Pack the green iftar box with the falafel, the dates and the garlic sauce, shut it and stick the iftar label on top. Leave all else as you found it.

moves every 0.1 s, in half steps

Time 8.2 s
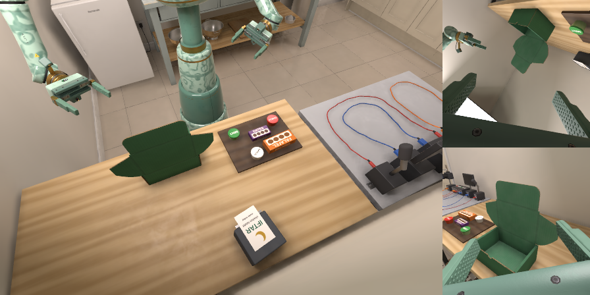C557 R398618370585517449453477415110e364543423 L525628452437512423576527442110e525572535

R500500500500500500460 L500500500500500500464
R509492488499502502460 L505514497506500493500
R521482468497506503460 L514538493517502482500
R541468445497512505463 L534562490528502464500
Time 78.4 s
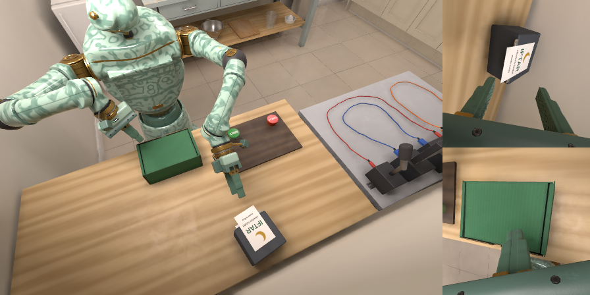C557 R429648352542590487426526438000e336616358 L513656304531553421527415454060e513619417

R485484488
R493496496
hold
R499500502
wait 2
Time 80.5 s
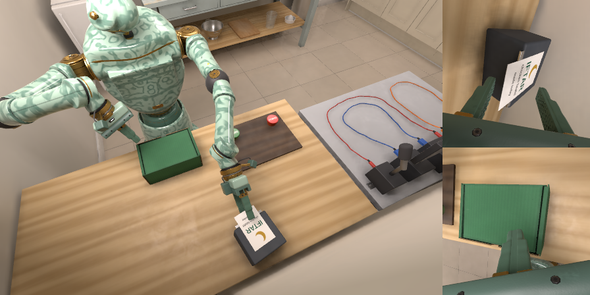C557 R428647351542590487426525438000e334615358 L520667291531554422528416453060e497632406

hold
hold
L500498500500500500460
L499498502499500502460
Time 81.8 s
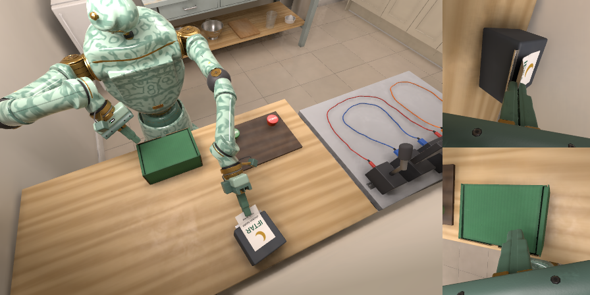C557 R428647350542590487426525438000e334616358 L519664292531554422528416453000e499630407

L475420531500512500500
L462430544500526500500
L445452552502538499500
R499500502 L436472556502546499500
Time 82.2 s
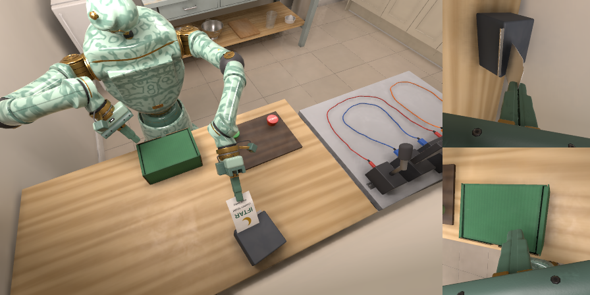C557 R428647351542590487426526438000e334615358 L512651300518554418519416449000e512620417

L432484555502548501500
L432492555502550501500
L434494557502550499500
L434494557502550499500
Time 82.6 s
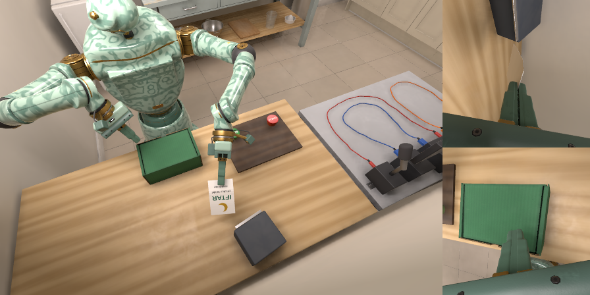C557 R428647351542590487426526438000e334616358 L498649312489555418499417444000e523619427

L434496557504550501500
L433496559504550501500
L433496559502550501500
L433496561502550501500
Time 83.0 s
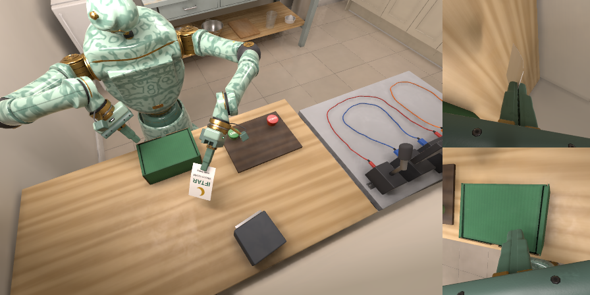C557 R428647351542590487426525438000e334616358 L484648324461557428479418446000e528622432

L434496562502550501500
L436496562502550499500
L434496563504550499500
L434496563504550501500
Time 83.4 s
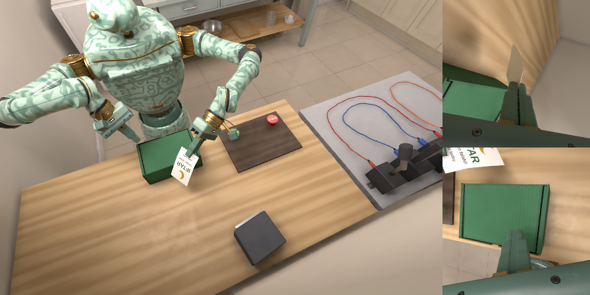C557 R428647351542590487426525438000e334616358 L471647337439559447461419456000e529625433

L436496564502550501500
L438496564502550499500
L440494563502548499500e488494484
L449496553502542501500
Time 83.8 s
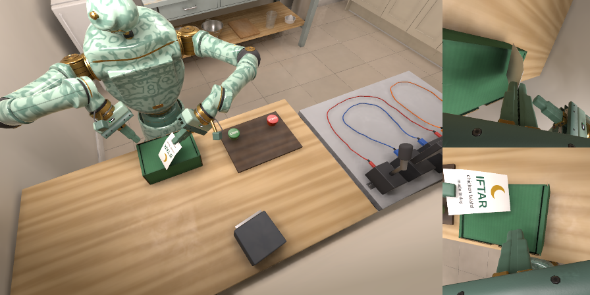C557 R428647351542590487426525438000e334615358 L458647350425560472447420471000e527626431

L462496542502532501500
L479498524502518501500
hold
hold
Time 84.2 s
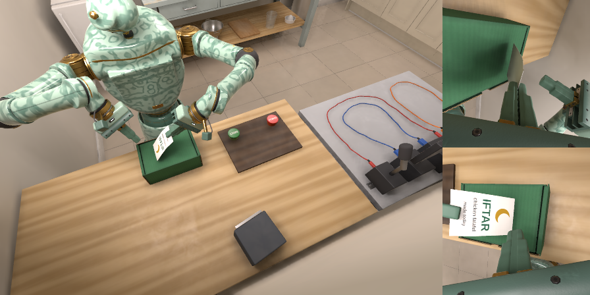C557 R428647351542590487426525438000e334615358 L453646356421560484444420478000e526626429

hold
R508508500 L499514502
R519520499 L501528502
R534536496500498500500 L507536504
